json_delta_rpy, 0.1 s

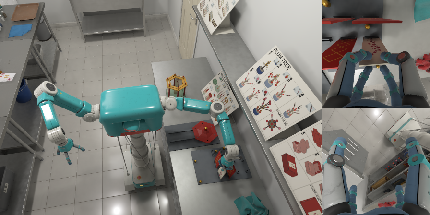R 293 -385 1283, 0 0 -100, 0 100 0, 126, tips 0 -73 123, 72 0 123, 0 72 123, -72 0 123. L 464 582 1047, 13 -1 -99, 73 68 9, 26, tips 0 20 123, 20 0 123, 0 -20 123, -20 0 123. Base. Camera 895 64 2451, -58 10 -81, 16 99 0

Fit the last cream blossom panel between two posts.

{"left": {"grip": 0.17, "thumb": {"thumb_x": 0.0, "thumb_y": -3.8, "thumb_z": 0.1}, "index": {"index_x": -4.9, "index_y": 0.0, "index_z": 0.0}, "middle": {"middle_x": 0.0, "middle_y": 4.1, "middle_z": 0.0}, "ring": {"ring_x": 5.1, "ring_y": 0.0, "ring_z": 0.0}}}
